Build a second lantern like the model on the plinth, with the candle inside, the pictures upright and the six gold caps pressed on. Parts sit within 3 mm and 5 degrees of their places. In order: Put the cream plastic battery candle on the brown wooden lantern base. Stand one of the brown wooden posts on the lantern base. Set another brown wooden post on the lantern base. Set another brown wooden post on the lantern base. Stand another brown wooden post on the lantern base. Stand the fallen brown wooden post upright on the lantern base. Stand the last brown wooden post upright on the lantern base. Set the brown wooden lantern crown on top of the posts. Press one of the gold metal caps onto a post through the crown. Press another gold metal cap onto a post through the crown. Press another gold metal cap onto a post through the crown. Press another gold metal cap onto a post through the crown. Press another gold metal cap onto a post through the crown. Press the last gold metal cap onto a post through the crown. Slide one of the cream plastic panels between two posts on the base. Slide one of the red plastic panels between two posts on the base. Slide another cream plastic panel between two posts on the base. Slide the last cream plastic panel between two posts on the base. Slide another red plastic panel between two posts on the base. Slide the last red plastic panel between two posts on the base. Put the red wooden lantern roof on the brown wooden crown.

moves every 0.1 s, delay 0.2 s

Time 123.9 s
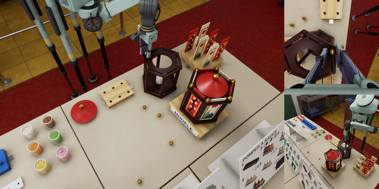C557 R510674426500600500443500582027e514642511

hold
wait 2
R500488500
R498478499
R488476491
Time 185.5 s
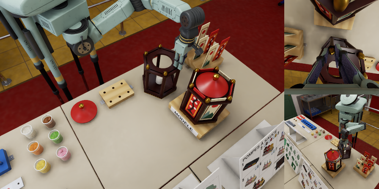C557 R551674407500600500428500430018e500635479

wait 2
R500503500
R500506500
R500508500
R501510500
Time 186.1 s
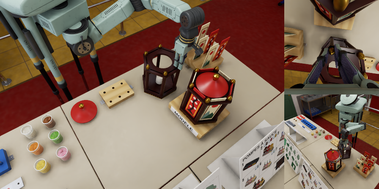C557 R551674407500600500428500430017e500635479

R501510500
R500507500
R500501500
R501495500
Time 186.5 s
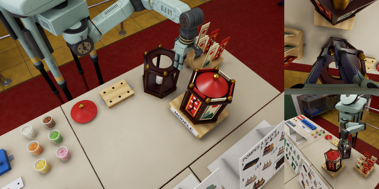C557 R551675407501600499428500430017e500636479

R501494500
hold
hold
hold
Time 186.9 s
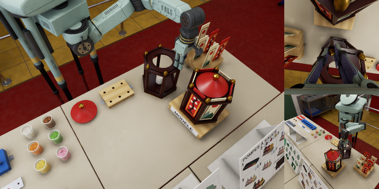C557 R551674407500600500428500430017e500635479

hold
hold
R500497500500500500500
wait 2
R500500499
R500501499
R500501500
hold
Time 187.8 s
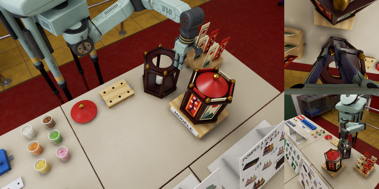C557 R551674407500600500428500430017e500635479

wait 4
R500498500
hold
hold
hold
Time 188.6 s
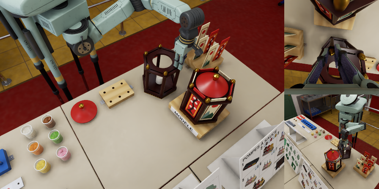C557 R551674407501600500428500430017e500635479

R499499500500500500512
hold
hold
hold
hold
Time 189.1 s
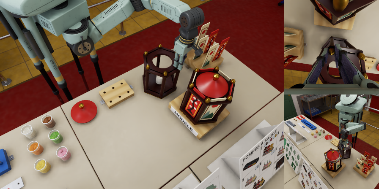C557 R551674407501600500428501430021e500635479

hold
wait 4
R501501500
hold
hold
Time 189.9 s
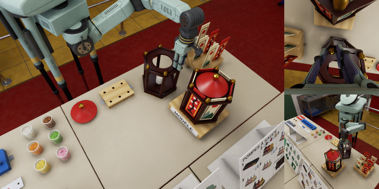C557 R551674407500600500428500430029e500635479

hold
R499488500
R500477502500499500500
R505471509498495499500
R512474519497490497500
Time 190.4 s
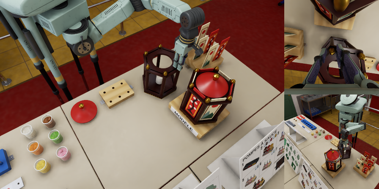C557 R551673407500600500428500430029e500634478

R517483528496485496500
R519493531496483495500
R520499533496482494500
R520500533497482493500
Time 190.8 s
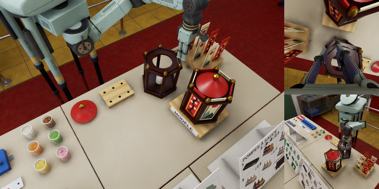C557 R555662414504600497438500422029e496630481

R519499533497482493500e490506519
R520499534497482493500e495513517
R521499534498482493500e494512516
R520499534498482493500e493505513
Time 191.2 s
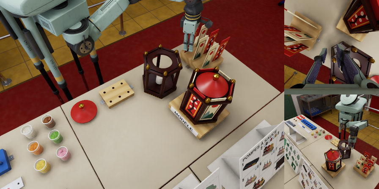C557 R563662428514599494460500408029e491632489

R519498533499483493500
R520499533499483493500
R520499533500482493500
R520499534500482493500
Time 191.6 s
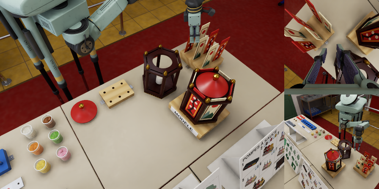C557 R571661442525597496485500401029e488635495

R520498535501482492500
R520498534501482492500
R520498534502482492500e499502503
R520498534502482493500e503510502
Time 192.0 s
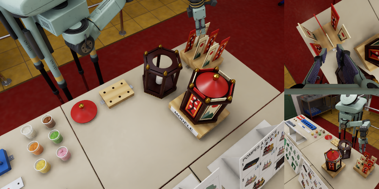C557 R580661456535594503511500401029e486634498

R520499534502482493500e505509500
R520500534503482493500
R519500534504482493500
R518503531504483494500
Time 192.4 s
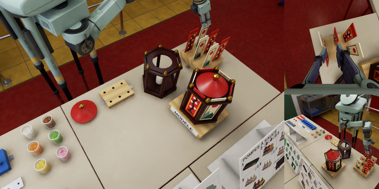C557 R588660471542590515536499407029e486636498

R512513520503489496500
R506520509501495498500
R501515503
hold
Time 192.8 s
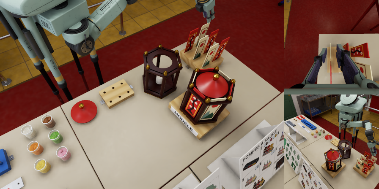C557 R595662483543585529556500417029e488637497

R500500499
hold
hold
hold
